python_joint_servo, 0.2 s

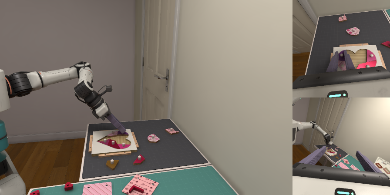R joints 43 31 17 120 -73 87 -27, 403 -157 319, 30 95 -7, 92 -27 27, 128. L joints 118 72 -120 121 -123 87 98, 481 448 34, 42 47 -78, 74 -67 0, 23. Torso joints 205. Base. Camera 974 -218 435, -46 84 -28, 87 49 3
right.servo_j([0.752, 0.541, 0.291, 2.102, -1.279, 1.526, -0.473])
right.gripper.move(0.128)
left.servo_j([2.061, 1.257, -2.099, 2.118, -2.154, 1.525, 1.716])
left.gripper.move(0.023)
torso.move(0.205)
base.move(0.000, 0.000, 0.000)

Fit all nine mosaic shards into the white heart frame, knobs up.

right.servo_j([0.752, 0.540, 0.290, 2.101, -1.280, 1.526, -0.474])
left.servo_j([2.073, 1.194, -2.065, 2.046, -2.086, 1.579, 1.739])
